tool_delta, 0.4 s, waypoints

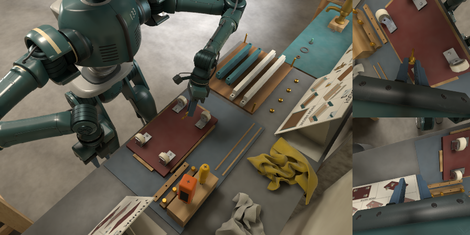R -212 764 393, 0 100 -1, 65 1 76, 28. L 73 831 633, -19 92 -35, -8 34 94, 15. Base. Camera 963, 2 81 59, 100 -2 0

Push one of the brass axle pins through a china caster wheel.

R500500500500500500500 L487591472511537449494 B500500500
